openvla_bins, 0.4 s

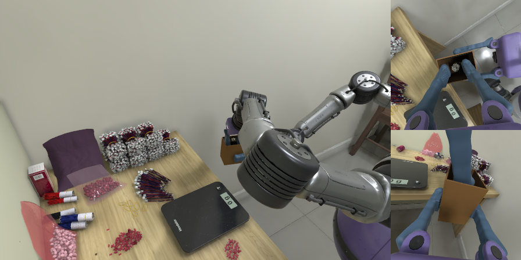R 142 77 902, -97 23 -5, -18 -58 80, 51. L 131 39 865, -10 52 85, 98 -11 18, 27. Camera 649, 2 -81 -59

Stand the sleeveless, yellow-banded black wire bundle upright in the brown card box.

128 128 128 128 128 128 125 128 120 123 128 128 128 171
